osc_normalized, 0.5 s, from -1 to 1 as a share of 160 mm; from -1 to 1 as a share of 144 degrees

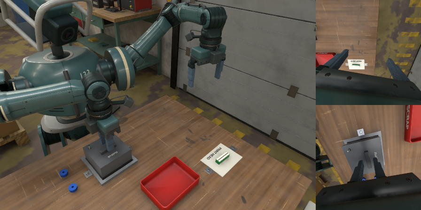R 353 46 94, -1 0 -100, 97 23 -1, 28. L 332 430 209, 0 0 -100, 0 100 0, 110. Base. Camera 843 -44 586, -71 39 -59, 49 87 0

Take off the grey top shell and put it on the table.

[-0.002, -0.001, -0.083, 0.000, 0.000, 0.000, 0.49, 0.000, 0.000, 0.000, 0.000, 0.000, 0.000, -1.00, 0.000, 0.000, 0.000]
